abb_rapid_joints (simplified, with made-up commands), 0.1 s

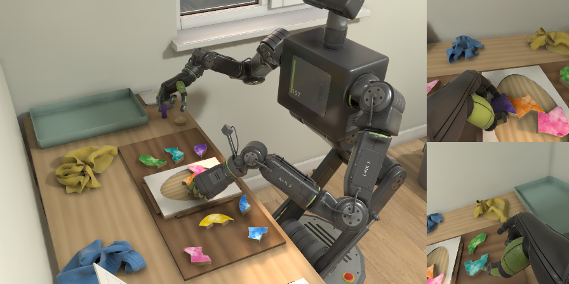R joints -24 42 37 135 60 -60 63, 397 -335 140, 44 66 -61, 83 -56 0, 41, tips 15 9 124, 15 85 125, 7 44 74, -10 40 66, -21 39 60. L joints 37 23 -48 112 27 -72 71, 485 -16 54, 1 -55 -84, -100 -3 0, 15, tips 15 -25 124, 15 -67 125, 6 -45 63, -10 -43 56, -22 -42 51. Torso joints 347. Base. Camera 1010 866 953, -45 -68 -58, -84 55 0
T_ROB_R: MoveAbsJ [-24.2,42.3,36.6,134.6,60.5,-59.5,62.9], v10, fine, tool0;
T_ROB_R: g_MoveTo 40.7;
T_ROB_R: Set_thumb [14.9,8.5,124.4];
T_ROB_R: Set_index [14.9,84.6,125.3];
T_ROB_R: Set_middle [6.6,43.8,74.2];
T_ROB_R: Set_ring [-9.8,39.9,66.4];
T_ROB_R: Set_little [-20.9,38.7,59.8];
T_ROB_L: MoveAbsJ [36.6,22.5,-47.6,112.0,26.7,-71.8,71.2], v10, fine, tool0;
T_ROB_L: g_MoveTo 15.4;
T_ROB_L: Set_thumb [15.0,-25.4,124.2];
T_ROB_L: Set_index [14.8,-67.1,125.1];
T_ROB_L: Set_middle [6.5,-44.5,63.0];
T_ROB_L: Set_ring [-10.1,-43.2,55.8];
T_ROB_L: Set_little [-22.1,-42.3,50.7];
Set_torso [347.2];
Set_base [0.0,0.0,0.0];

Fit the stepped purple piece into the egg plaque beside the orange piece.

T_ROB_R: MoveAbsJ [-24.2,42.3,36.6,134.5,60.5,-59.5,62.8], v10, fine, tool0;
T_ROB_R: g_MoveTo 40.6;
T_ROB_R: Set_thumb [14.9,8.4,124.4];
T_ROB_R: Set_middle [6.6,43.8,74.3];
T_ROB_R: Set_ring [-9.9,39.9,66.3];
T_ROB_R: Set_little [-20.6,38.6,59.8];
T_ROB_L: MoveAbsJ [36.1,22.4,-47.8,111.7,26.1,-71.2,71.2], v40, fine, tool0;
T_ROB_L: g_MoveTo 0.3;
T_ROB_L: Set_thumb [15.2,-36.7,121.2];
T_ROB_L: Set_index [16.3,-56.5,122.3];
T_ROB_L: Set_middle [6.5,-44.6,63.0];
T_ROB_L: Set_ring [-10.3,-43.5,55.6];
T_ROB_L: Set_little [-21.7,-42.3,50.6];
